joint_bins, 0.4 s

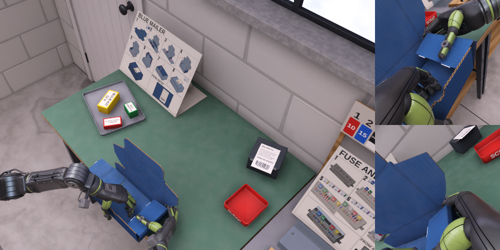R joints 8 15 -9 103 61 -45 43, 511 -70 916, 14 96 -24, 98 -17 -12, 96, tips 13 -9 124, 21 104 125, 4 104 126, -13 104 122, -27 101 104. L joints 28 22 -40 113 38 -78 27, 425 14 870, -15 -23 -96, -87 50 2, 54, tips 16 -9 124, 21 -78 125, 4 -77 124, -11 -71 120, -28 -76 109. Torso joints 434. Base. Camera 236 -541 2012, 43 47 -77, 74 -67 0

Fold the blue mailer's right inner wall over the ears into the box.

165 149 120 96 177 79 108 253 130 128 128 128 128 128 128 128 128 128 128 128 128 128 128 128 128 128 128 128 128 128 140 128 128 128 128 128 128 128 128 128 128 128 128 128 128 128 128 128 128 128
